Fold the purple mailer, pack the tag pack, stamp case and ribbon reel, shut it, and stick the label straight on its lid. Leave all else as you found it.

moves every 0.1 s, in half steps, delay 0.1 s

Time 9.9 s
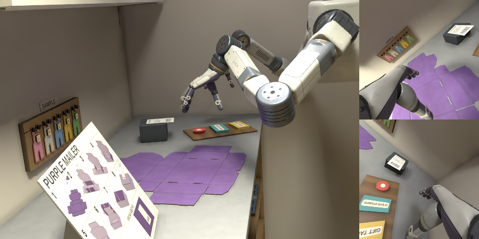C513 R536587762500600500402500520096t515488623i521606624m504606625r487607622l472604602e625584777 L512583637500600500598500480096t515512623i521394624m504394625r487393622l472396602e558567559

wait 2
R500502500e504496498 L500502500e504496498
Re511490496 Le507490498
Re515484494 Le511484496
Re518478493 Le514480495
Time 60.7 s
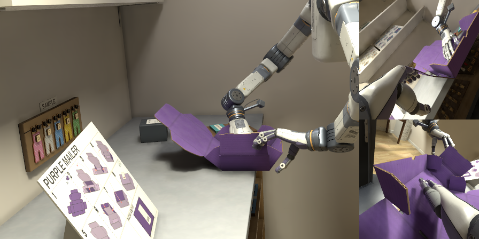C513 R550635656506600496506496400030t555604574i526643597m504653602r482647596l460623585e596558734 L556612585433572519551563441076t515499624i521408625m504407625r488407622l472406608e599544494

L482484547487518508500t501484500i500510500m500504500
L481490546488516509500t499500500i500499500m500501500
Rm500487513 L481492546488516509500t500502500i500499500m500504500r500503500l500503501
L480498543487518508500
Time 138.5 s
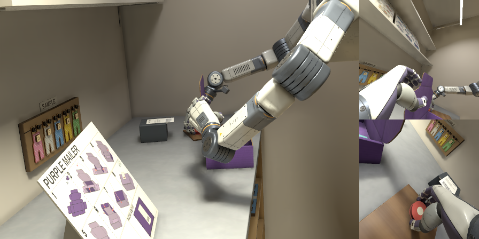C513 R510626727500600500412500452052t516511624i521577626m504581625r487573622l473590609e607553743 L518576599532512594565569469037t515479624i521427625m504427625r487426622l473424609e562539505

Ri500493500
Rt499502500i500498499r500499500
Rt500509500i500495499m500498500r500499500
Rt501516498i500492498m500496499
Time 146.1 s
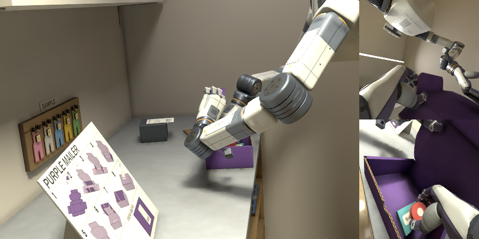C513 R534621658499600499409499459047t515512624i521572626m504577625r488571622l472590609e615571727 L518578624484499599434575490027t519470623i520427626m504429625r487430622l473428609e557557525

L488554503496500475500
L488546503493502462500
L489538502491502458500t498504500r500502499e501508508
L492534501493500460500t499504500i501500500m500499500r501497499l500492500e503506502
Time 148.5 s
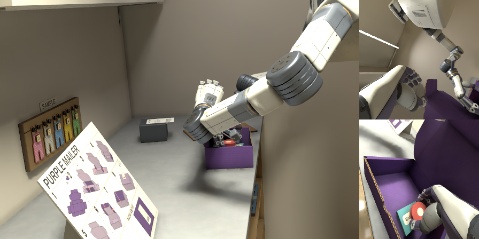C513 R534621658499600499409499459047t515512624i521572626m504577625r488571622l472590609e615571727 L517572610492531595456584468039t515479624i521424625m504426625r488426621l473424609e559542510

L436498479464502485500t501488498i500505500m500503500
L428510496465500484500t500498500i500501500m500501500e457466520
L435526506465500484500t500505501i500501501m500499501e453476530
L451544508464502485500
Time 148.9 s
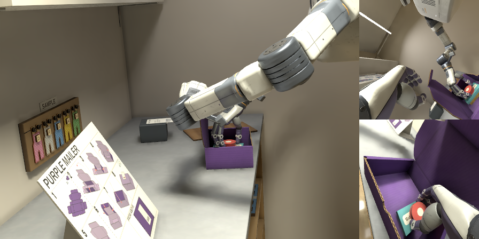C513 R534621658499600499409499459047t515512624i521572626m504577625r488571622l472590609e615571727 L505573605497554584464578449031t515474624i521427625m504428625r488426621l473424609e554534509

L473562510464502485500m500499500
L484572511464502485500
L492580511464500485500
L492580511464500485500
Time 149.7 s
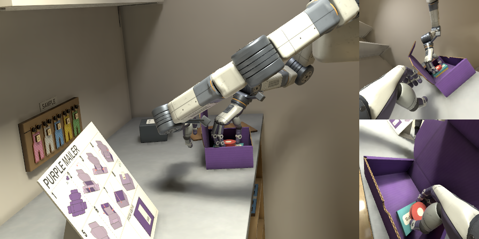C513 R534621658499600499409499459047t515512624i521572626m504577625r488571622l472590609e615571727 L500601607514586550476551418038t515480625i521427626m504427625r488426621l473424609e541533523

hold
hold
L497502500
L512502494501496498500
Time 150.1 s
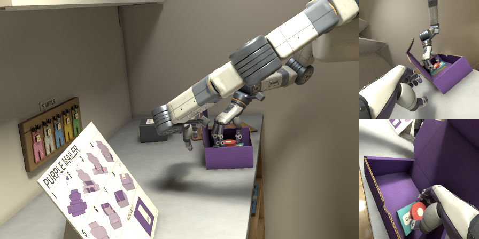C513 R534621658499600499409499459047t515512624i521572626m504577625r488571622l472590609e615571727 L500602607514587548476550417038t515480625i521427626m504427625r488426621l473424609e540533524

L538502483501488498500
L561502478504480498500
L568504486511472498500i500500499
L566506499517468498500
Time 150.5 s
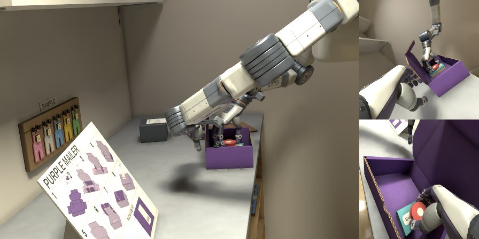C513 R534621658499600499409499459047t515512624i521572626m504577625r488571622l472590609e615571727 L508602605510586550484551416038t515480625i521427626m504427625r488426621l473424609e545532517

L556506509517464498500
L551504518516464499500
L546502525514464501500i501497501
L542502531513464502500i502496501
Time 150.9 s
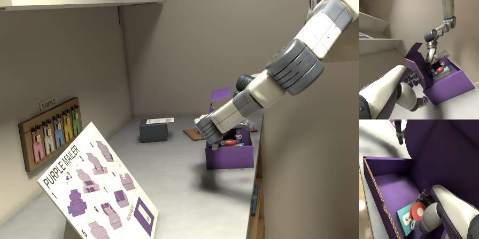C513 R534621658499600499409499459047t515512624i521572625m504577625r488571622l472590609e615571727 L518603607496580560505560420037t515480625i520429624m504427625r488426621l473424609e558535506

L535504536512462501500
L529504542509462502500i502496501
L522504544509462502500i501496501
L514502545506460502500i501496501
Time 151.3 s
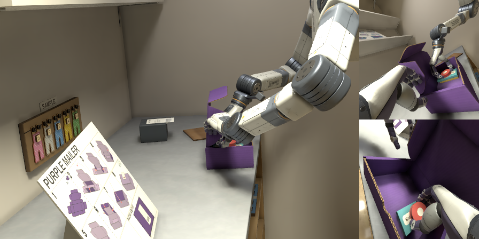C513 R534621658499600499409499459047t515512624i521572625m504577625r488571622l472590609e615571727 L524603613480576562524565428038t515480625i522428625m504427625r488426621l473424609e572545502

L506502545503460502500i500497500
L499502544502460501500
R504522505 L495504544500460500500i499501500
L490504540500458500500i499502500m501497501
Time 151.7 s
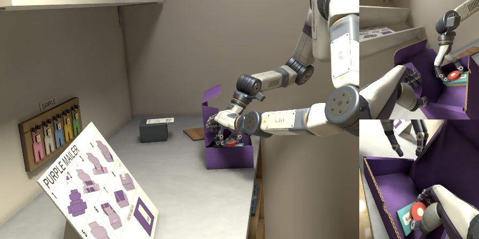C513 R534621658499600499409499459047t515512624i521572625m504577625r488571622l472590609e615571727 L525603621464574556541567438038t515480625i522424626m504429625r488426621l473424609e592564510

L487504538499458502500
L482502537499458502500
L478504536500458500500m500497501
L478504529500466500500
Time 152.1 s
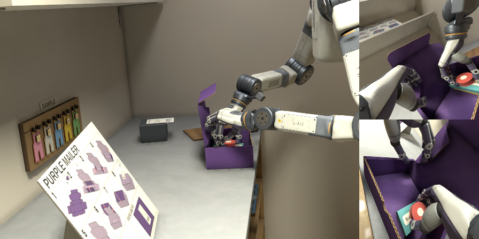C513 R534621658499600499409499459047t515512624i521572626m504577625r488571622l472590609e615571727 L523603627449574544556567452038t515480625i521426626m504428625r488426621l473424609e615580532

Lm500497501
L494502501497500498500m500497500
L503500490493514492500
L507498480491522488500
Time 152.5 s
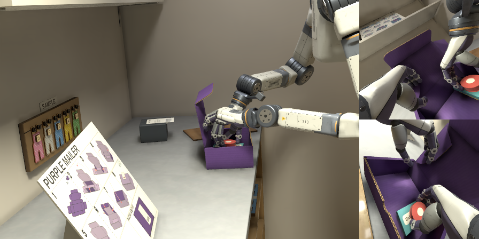C513 R534621658499600499409499459047t515512624i521572626m504577625r488572622l472590609e615571727 L521603629446575539561566456039t515480625i521426626m504426626r488426621l473424609e625584548

L510498477490526487500
L512500467493528490500
L515500454495528494500m499500500
L512502447498524496500
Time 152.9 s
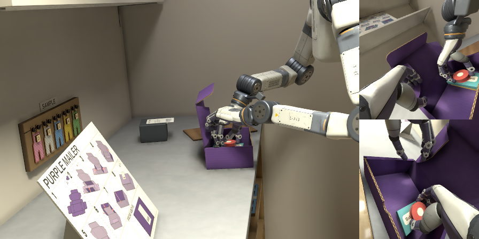C513 R534621658499600499409499459047t515512624i521572626m504577625r488572622l472590609e615571727 L525603624458581542556559442039t515480625i521426626m504425626r488426621l473424609e611578528

L505502454500520500500m500501500
R504516505 L498502463501516498500m500501500
R504504505 L491502468501514498500
R504500505t500510499i500495499m500498499r500499500 L487502470501512498500m500501500
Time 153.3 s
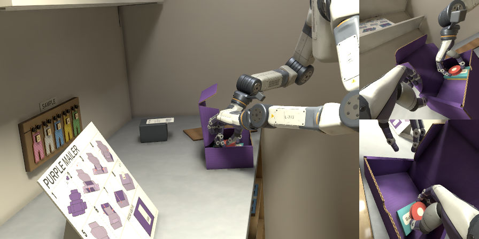C513 R534621658499600499409499459047t515512624i521572626m504577625r488572622l472590609e615571727 L526603615465581547549559435039t515480625i521427626m504426625r488426621l473424609e600566511

R503500502t500499500i500499500m500499500r500499500 L484502468500512500500
R502500501t500497500i500501500m500502500r500502500l500502499 L502500467494508495500
Rt500496500i500504500m500504500r500504500l500504499 L531502466481502486500
R502486501t500491500i500516499m500510500r500515500l500508497 L556504472470496477500
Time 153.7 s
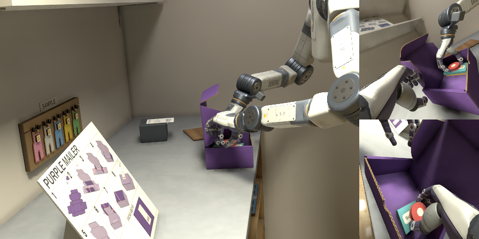C513 R534621658500600500409500459052t515509624i522574626m504578625r487573622l473590609e615571728 L526603609470583547546556431038t515480625i521427626m504427625r488426621l473424609e592556503

R502464501t500490500i499521499m500511500r500517500l500508497 L564504481465494476500
R499444502t500496500i499514499l500504498 L557504500465494476500
R498438499i500503500m500504500l500498501e480482513 L548506526465494476500e497544538
R506446509497500508500t500505500i500496500m500498500r500499500l500493503 L534506551466492475500e480574570
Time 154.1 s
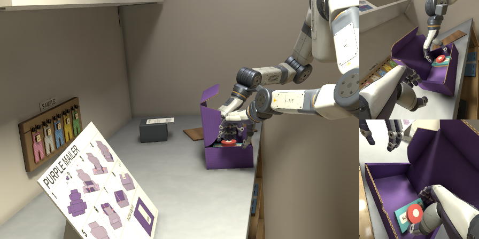C513 R535613658500600500409500459075t515501624i521593625m504590625r487590622l473596606e614570729 L538604606483595526556531423038t515480625i521426626m504427625r488426621l473424609e594553500

R522462527494498521500t500510501i500492501m500496500 L530506570466492475500
R535476546490496533500t500506500i500494500m500495500r500495500l500495502 L518506583468494479500
R540480557490494537500t500505500i500497500m500499500l500496501 L506506595476496485500
R533484570490492537500i500496500m500496500r500496500l500496500 L490516600486498492500
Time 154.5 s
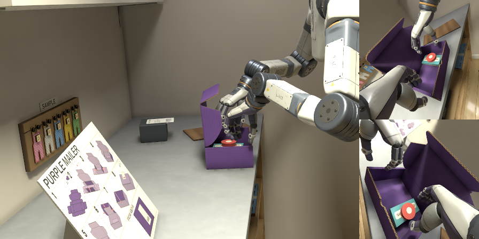C513 R538606664484599495411484458061t515509625i521585625m504586625r488587622l473589609e621565736 L543606619498600504562505422038t515480625i521426626m504427625r488426621l473424609e588569517

R523488580492486537500t500503500i500497500m500498500r500497500l500496500 L473532600
R514492585498478533500t500508500i500495500m500497500r500495500l500495500 L464558581498500499500
R510494590504472528500t500501500i500499500m500499500 L466588552
R506494592506470525500t500505500i500496500m500497500r500494500l500495500 L476594525500500500500
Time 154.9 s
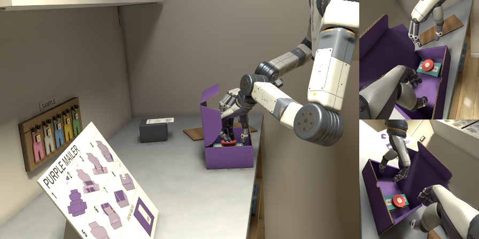C513 R542603679462592489423462449052t515515624i521581625m504583625r488582622l473583610e638550748 L538614637501600500563500422038t515480625i521426626m504427625r488426621l473424609e581579540

R502494587503468522500t500502500i500496500m500495500 L488574506
R493496580500468523500t500504500i500495500m500495500r500495500l500497500 L496544499
R478496576498468523500t500503500i500495500m500495500l500497500 L500532497
R462498564495470524500t500503500m500495500r500497500 L501524498
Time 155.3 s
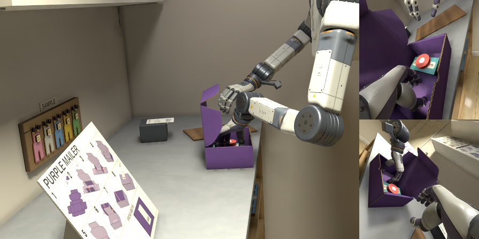C513 R541602696451585481443452433044t515518625i521576625m504578625r488576622l473578610e639532757 L536627639500600500563500422038t515480625i521426626m504427625r488426621l473424609e582581543

R450500550490470523500t500504500m500499500 L500520500
R438502536490468520500t500510498i500495499m500498499 L501522498t500499500
R427504530491464516500t500503500i500498500m500499500
R421504526494462511500t500497500i500501500 L501522496
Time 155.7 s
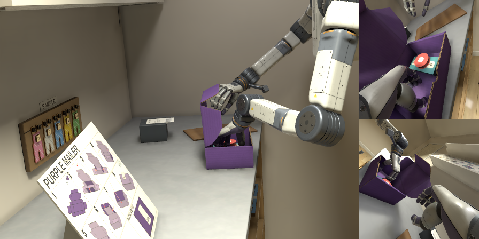C513 R531601705444576466466441426032t515525624i521571625m504574625r488574622l473576609e630532758 L536628639500600500563500422039t514481624i521428625m504427625r488426621l473424609e583581544

R420504523499462504500 Lt501497500
R424502518503462500500
R430500510505462494500 Li501498500
R441502498507464488500 Lt501496500
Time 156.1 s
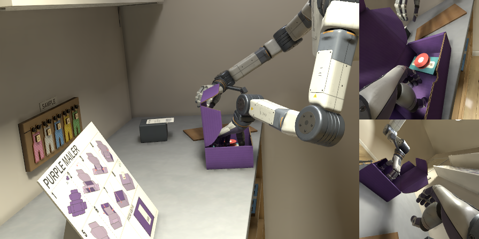C513 R516601708453574451488440421038t515520624i521573625m504574625r488574622l473576609e611540753 L536628639500600500563500422039t515481624i521428625m504427625r488426621l473424609e583581544

R450502490509466482500 Li501498500
R459504482510468477500 Lt501496500m500499500
R464502475509468474500 Lt501495500
R470504467509470472500
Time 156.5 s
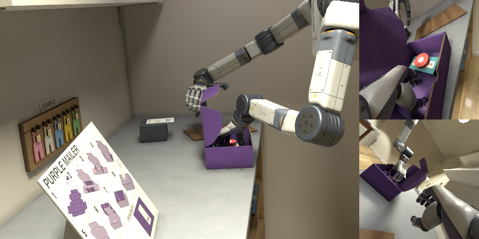C513 R508602706475581447500445417038t515520624i521573625m504574625r488574622l473576609e589540743 L536628639500600500563500422039t515481624i521427625m504427625r488426621l473424609e583581544

R473504462509474472500
R489504452509480474500
R510504437507486480500 Lt501495500i500499501
R519504442504492488500
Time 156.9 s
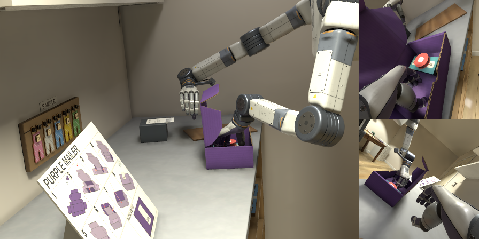C513 R506602697499586449505449414038t515520624i521573625m504574625r488574622l473576610e572539730 L536628639501600500563500422039t515481624i522427625m504426625r488426621l473424609e583581544

R515502466501496496500 Lt501494500i499499501
hold
hold
Lt502494499i500498500
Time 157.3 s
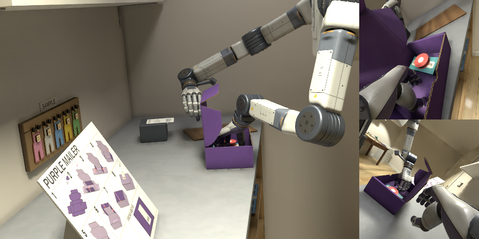C513 R509602691503587450506450413038t515520624i521573625m504574625r488574622l473576610e574539732 L536627639500600500563500422039t514481625i521427626m504426625r488426621l473424609e583581544

hold
Lt503493499
R495504504
R492504504 Lm500501500
R493504502
hold
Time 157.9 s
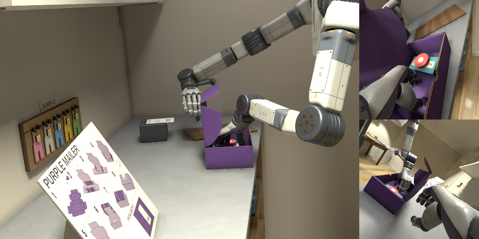C513 R508602691503587450506450414038t515520624i521573625m504574625r488574622l473576610e573539731 L536628639500600501562500422039t514481624i521426625m504426625r488426621l473424609e583581544

hold
Lt503492499
R500502503 Li500499500
R524502508500506500500 Lt503492500
R552502511500514500500
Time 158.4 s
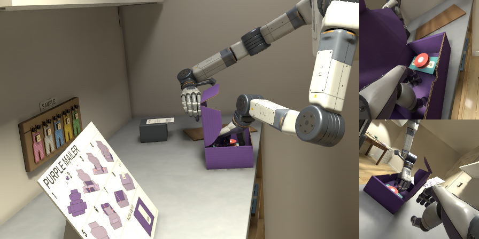C513 R508602691503587450506450414038t515520624i521573625m504574625r488574622l473576609e573539731 L536628639500600501562500422039t514480624i521426625m504427625r488426621l473424609e583581544

R571504506493522500500
R572504494486528499500 Lt503492499
R562506484482534501500
R551504478483538502500
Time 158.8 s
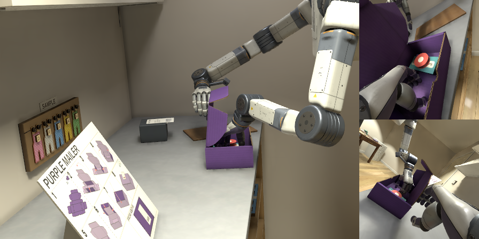C513 R520603692496585447495447415038t515520624i520572625m504574625r488574622l473576610e590539745 L536628639501600500562500422038t515480625i521426625m504427625r488426621l473424609e583581544

R544504471485538504500 Lm500499500
R540504467486536502500i502504501 Li500500501
R532506461488536503500i502505501
R524506458489538504500i502505501
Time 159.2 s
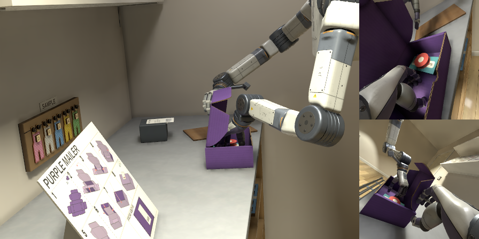C513 R528603687480579442475439425037t515520624i520570625m504574625r488574622l473576610e608540752 L536628639500600500562500422039t515480624i521426625m504427625r488426621l473424609e583581544

R516504455492538504500i501505501
R508504456495538504500 Lt503492499
R500504453496540502500 Li499499500
R494504455497540500500i500501500
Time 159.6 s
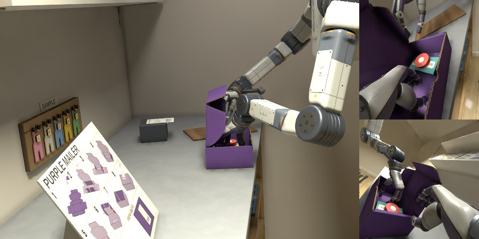C513 R532603679463575445458434437038t515520624i522575626m504572625r488574622l473576609e620543752 L536628639500600501562501422037t516479624i521427626m504426625r488426621l473424609e583581543

R490504457499540502500i499498500 Lt502493500
R486504459500540500500m500503501 Lt502494500
R485504464500540500500 Li500499500
R480502467500540500500 Lt502495500
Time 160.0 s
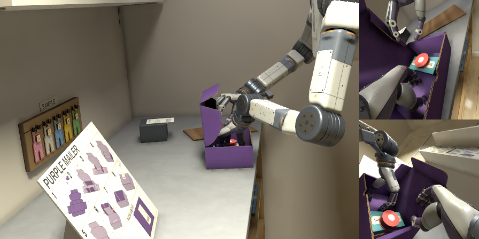C513 R530603671449574456443433452038t515520624i521574626m504572625r488574622l473576610e631555746 L536628639500600501562500422036t516478624i521426626m504426625r488426621l473424609e583581544

R474504471502540501500 Lt502496500
R470504473502538501500m500503500
R476504482500528500500 Lt502497499
R488504493501512498500r500501500
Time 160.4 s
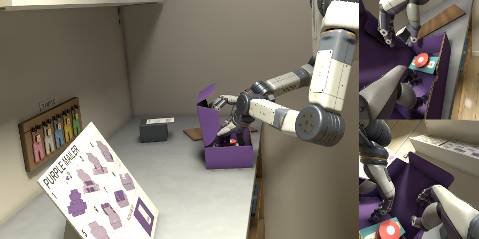C513 R526603666439574471433433468038t515520624i521574626m504573625r488573622l473576609e642572727 L536628639500600500562500422036t516477624i521426625m504426625r488426621l473424609e583581544

R500502507504494495500m500502501 Lt501498500
R508500513506482489500 Lt501498500i500501500
R512498521505476486500m500501501 Lt501499500
R516498525506474485500
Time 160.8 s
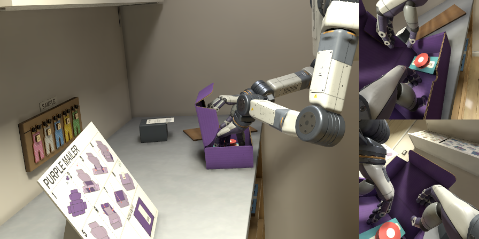C513 R526603666441576473431435467039t515520624i521574626m504575626r488574622l473576610e641571728 L536628639500600501562500422036t516478624i521426625m504427625r488426621l473424609e583581544

R524500538506472489500m500499500 Lt501499501
R528502549502472494500
R522502551500478497500 Lt500499501
R510502543498484499500
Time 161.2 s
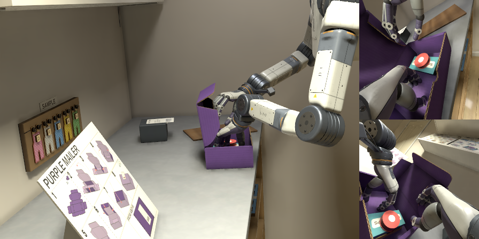C513 R531603672452581466435441452039t515520624i521574626m504574626r488574622l473576610e632553747 L536628639500600501563500422036t516478624i521427625m504427625r488426621l473424609e583581544

R501502536498486499500m500500499
R496504535500486500500i500500499 L502518494t500500501
R494502535500486500500 L502484494506502505500t500501500
R494500535500488497500t500497500i500503499m500502500r500503500l500502500 L503444492513504510500
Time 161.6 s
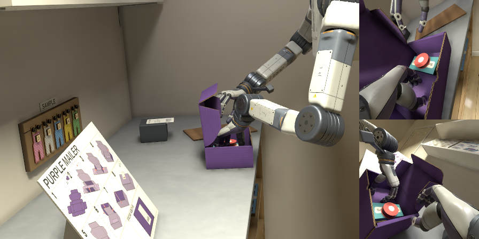C513 R533603679456581461440441446038t515520624i521573626m504574625r488574622l473576610e628542753 L536628639501600500563500422036t516478625i521427625m504427625r488426621l473424609e583581544

R502480534498502489500i500503500 L511406496518506513500
R514458531498518479500t500496500i500504500m500503500r500504500l500503500 L526400495518508513500t499498500i500503500m500503500r500503500l500503500
R518442529498528473500r500502500 L555418494519508514500t500494499i500502500m500501500
R512434527495530474500m500502500 L579444494520508513500t500497500i500503500m500503500r500503500l500503500
